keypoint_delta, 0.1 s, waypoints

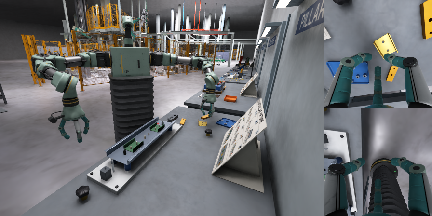R -384 356 633, 0 100 0, -62 0 79, 69, tips 0 -42 147, 37 21 147, -37 21 146. L 329 404 1042, -1 100 0, -98 -1 21, 33, tips 0 24 146, 21 -12 147, -21 -13 147. Base. Camera 492, 0 33 94, 100 -1 0

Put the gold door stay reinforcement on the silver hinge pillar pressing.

R499500499498501505504501498t500500500i500500500m500500500 L506528503498500502507499500t500501500i500499500m500500500 B500500500
